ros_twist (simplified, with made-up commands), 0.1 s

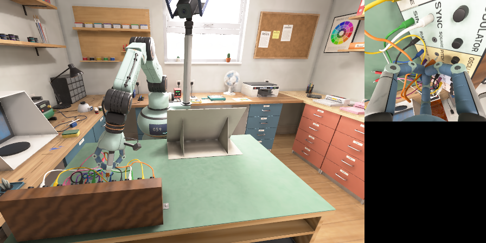R 626 -185 954, 13 -24 -96, 67 -69 27, 2, tips 0 -9 133, 6 4 130, -8 7 133. Base. Camera 1140 12 1339, -92 13 -38, 13 99 1

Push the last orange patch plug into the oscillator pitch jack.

twist: {linear: {x: 0.005, y: -0.010, z: -0.045}, angular: {x: 0.00, y: 0.00, z: 0.00}}
gripper: {position: 0.000}
thumb: {thumb_x: 0.000, thumb_y: 0.000, thumb_z: 0.000}
index: {index_x: 0.000, index_y: 0.000, index_z: 0.000}
middle: {middle_x: 0.000, middle_y: 0.000, middle_z: 0.000}
cmd_vel: {linear: {x: 0.000, y: 0.000}, angular: {z: 0.00}}
